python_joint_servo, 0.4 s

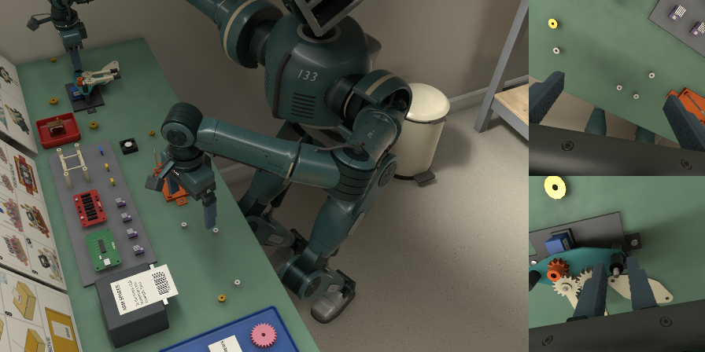R joints -24 103 24 79 -79 91 10, 396 -580 900, 0 0 -100, -28 -96 0, 23. L joints 109 28 -89 79 -75 103 -127, 508 134 991, 0 0 -100, 0 -100 0, 110. Torso joints 259. Base. Camera 899 772 1839, -47 -51 -72, -75 66 2
right.servo_j([-0.426, 1.794, 0.421, 1.377, -1.372, 1.592, 0.180])
right.gripper.move(0.023)
left.servo_j([1.906, 0.486, -1.556, 1.384, -1.307, 1.791, -2.212])
left.gripper.move(0.110)
torso.move(0.259)
base.move(0.000, 0.000, 0.000)

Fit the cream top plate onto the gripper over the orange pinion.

right.servo_j([-0.133, 1.525, 0.434, 1.533, -1.634, 1.871, -0.289])
right.gripper.move(0.062)
